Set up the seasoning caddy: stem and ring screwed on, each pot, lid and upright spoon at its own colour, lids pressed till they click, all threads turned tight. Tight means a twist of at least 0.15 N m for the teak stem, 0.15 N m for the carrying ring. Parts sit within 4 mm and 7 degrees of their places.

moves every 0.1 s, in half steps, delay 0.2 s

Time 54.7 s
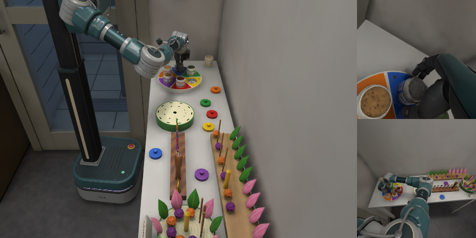C540 R502699600500600500515500599065t515507624i524587626m507587626r490541560l478541554e472639499

R549462533497520495500r500499503l500500502
R573472544497528495500e528478554
R583480551497530495500
R587482552498530493500r500501501l501499501
R587484552496530491500r500501501
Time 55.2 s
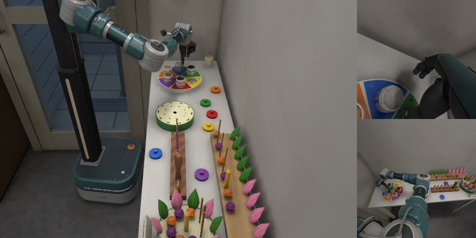C540 R514690606503600498530501595066t515506624i524587626m507587626r490539564l478540559e478634510

R588484550496530491500r500501501
R585486551496530493500r500500501
R575498544498528493500
R558514535498524493500
R534528518500514494500
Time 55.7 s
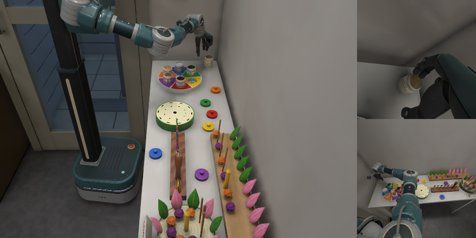C540 R535686619507600494553501585066t515506624i524587626m507587626r490540566l479539560e481631528

R512532508
R501524498
hold
hold
hold
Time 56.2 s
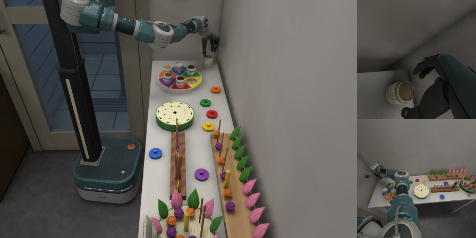C540 R544692624509599493562500579066t515506624i524587626m507587626r490540566l479539560e480632539

hold
hold
hold
R496498499
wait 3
R498508501t500505500i500495500m500495500
R499520504
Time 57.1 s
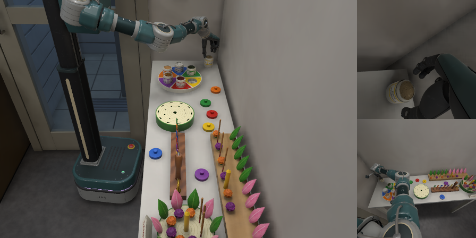C540 R544692624509599493562500579066t515506624i524587626m507587626r490540566l479539560e480632539

R499532504t500505500m500495500
R499538502t500504500i500495500m500495500
R498536501t500504500i500495500m500495500e495508517
R498526501t500504500i500495500m500495500e496504513
R496512499498502499500t500504500i500495500m500494500
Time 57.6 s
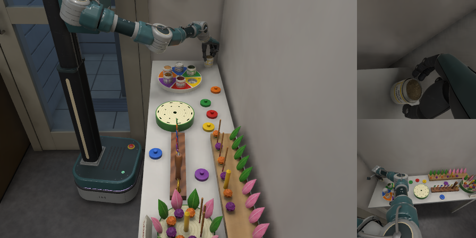C540 R544700624509599493562500579052t515513624i524579626m507580626r490540566l479539560e478635542

R497504497t500504500i500495500m500494500
R496500499500500500500t500504500i500494500m500500499
R498500499t499500500i500499500m500499500
Rt500507499i499498499m500496499r500500499l500500499
Rt501514498i499494499m500492498r500500497l500500497
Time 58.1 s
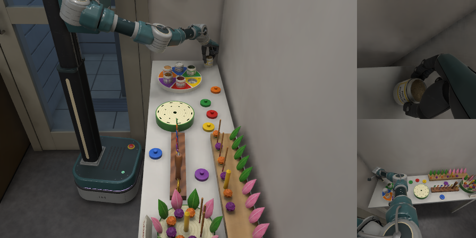C540 R544702624509599493562500578045t515515625i524574626m507576625r490540566l479539560e478635543

Rt502519497i499491499m499491498l501500497
R496496499r500500497
R496486499t502518497i499491499m500490498r500500497l501501497
R498472499i499491498m500490497
R499462502t501518497r500500497l500500498
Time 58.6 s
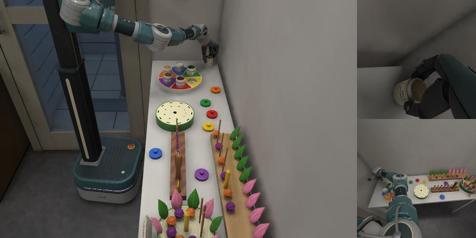C540 R544701624509599492562500578042t515517624i524574626m506574626r490540562l479539556e478635542

R498462501t500516497i499492498m500492497r500500497l500500498
R498474501t501518497m500491498l500500498
R498490499t501519496i499492498r499501498l500501498
hold
Rl500501499
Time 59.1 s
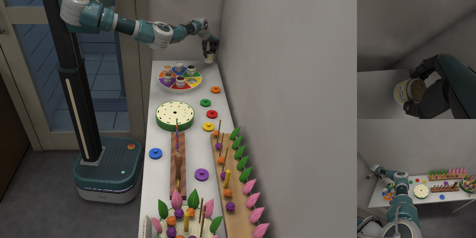C540 R544694624509599493562500578042t515516624i524573625m506574626r490540558l479540553e479633541

R496496499m500490497r500501499l500501499
R492484491500504500500
R489470480500510500500
R481466463500518500500t500518497r500502499l500501499
R471470448500526500500
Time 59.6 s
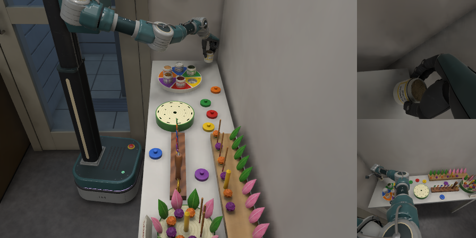C540 R543692623509599492564500577042t515517624i524574625m506574626r490541557l478541551e480632539

R464474436500532500500
R464476431500534500500e499496431
R462476429500536500500
R462476429500536500500
R462478429499536502500
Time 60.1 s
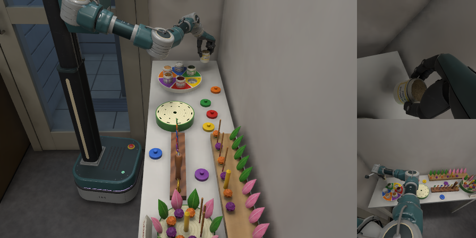C540 R535685606507599490584499555042t515517624i524573625m506574626r490543556l478542551e480631519

R462480429498536501500
R461486426498536501500e487500451
R461494426499536502500e485502452
R462506429499536502500e481510457
R465522434498536501500e479520465
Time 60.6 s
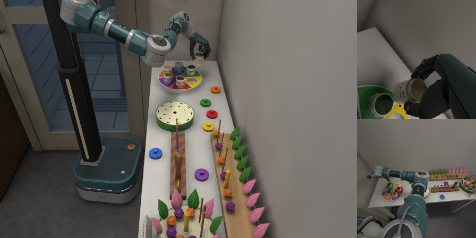C540 R526680588504599489596500528042t515517624i524573625m506574626r490543556l478542551e478632507

R473540449498528501500e478526475
R481552465498518501500e480528484
R488550484498510499500e486522492
R493538494
R498520499500500500500
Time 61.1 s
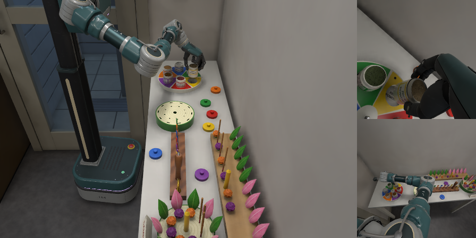C540 R519690573500599488600500503042t515517624i524573625m506574626r490543556l478542551e471638497

R498506501
hold
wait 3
R499498504
R501498504
hold
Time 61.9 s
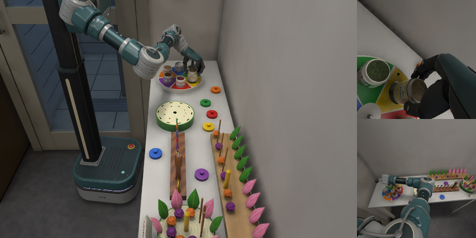C540 R519693573500599488600500503042t515517624i524573625m506574626r490543556l478542551e471640497

hold
Rt502518497
hold
R497500503
R496504507
R496506507
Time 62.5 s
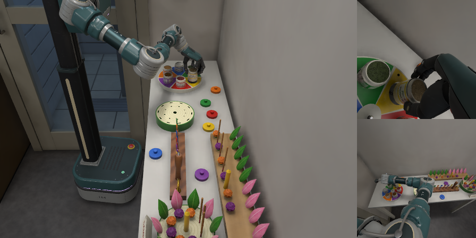C540 R519693573500599488600500503042t516516624i524573625m506574626r490543556l478542551e471640498

R498508506
R499510502
R498512501
R498510501
R497510503
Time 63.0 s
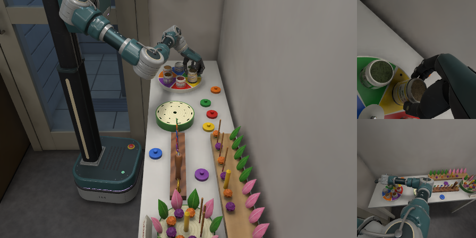C540 R519695574500599488600500503042t516516624i524573625m506574626r490543556l478542551e471641498

R499510504
R499510502
R498508501
R498510501
R498508501
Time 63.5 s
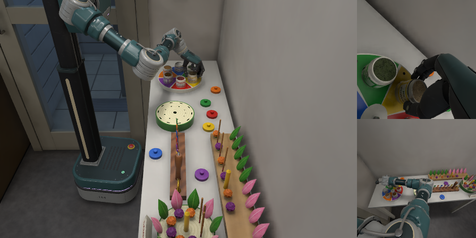C540 R519699574500599488600500503041t516517624i524572625m506574626r490543556l478542551e470642499

Rt499518496i499494499m500489496
R498498501
hold
hold
hold
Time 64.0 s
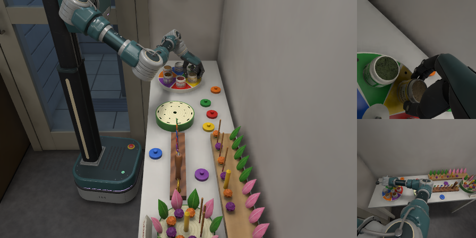C540 R519700574500599488600500503041t516517624i524572625m507574625r490543556l478542551e470643499

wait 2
Rt500511499i500496500m500493499
Rt500502500i500499500m500499500
R498496501t500499500i500501500m500501500
Rt500499500i500502500m500501500
Rt500498500i500502500m500502500
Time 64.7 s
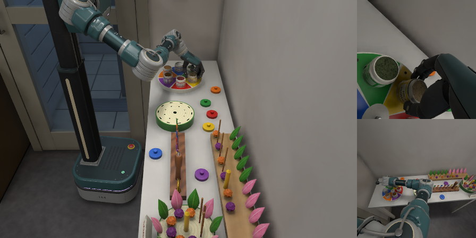C540 R519699574500599488600500503043t516516624i524573625m507575626r490543556l478542551e470643499

R499498502t500498500i500502500m500502500
R499486502t499493500i499508500m500507499r500499502l500499502
R499472502t499491500i499512500m500510499r500499504l500499503
R498458501t499493500r500497505l501498506
R498454501t500497500i500505500r500499506l501499503
